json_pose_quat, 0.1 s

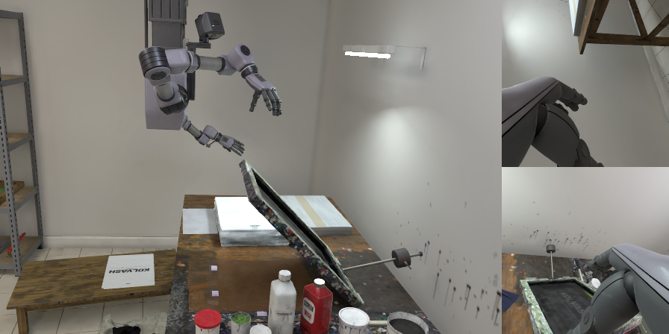R 403 -446 1440, 5 1 -100, 78 -62 3, 96, tips 15 -12 123, 26 105 124, 5 106 125, -16 106 122, -40 102 103. L 369 705 982, 63 43 -64, -61 79 -6, 96, tips 15 12 123, 26 -105 124, 5 -106 125, -16 -106 122, -40 -102 103. Base. Camera 208 -1980 1667, 10 96 -28, 99 -8 6
{"right": {"position": [0.403, -0.446, 1.440], "rotation": [0.007, 0.901, 0.434, 0.022], "gripper": 0.096, "thumb": [0.015, -0.012, 0.123], "index": [0.026, 0.105, 0.124], "middle": [0.005, 0.106, 0.125], "ring": [-0.016, 0.106, 0.122], "little": [-0.040, 0.102, 0.103]}, "left": {"position": [0.369, 0.705, 0.982], "rotation": [0.407, -0.305, 0.854, 0.108], "gripper": 0.096, "thumb": [0.015, 0.012, 0.123], "index": [0.026, -0.105, 0.124], "middle": [0.005, -0.106, 0.125], "ring": [-0.016, -0.106, 0.122], "little": [-0.040, -0.102, 0.103]}, "base": [0.000, 0.000, 0.000]}

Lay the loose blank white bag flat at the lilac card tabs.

{"left": {"position": [0.369, 0.704, 0.981]}, "base": [-0.003, -0.032, -0.018]}
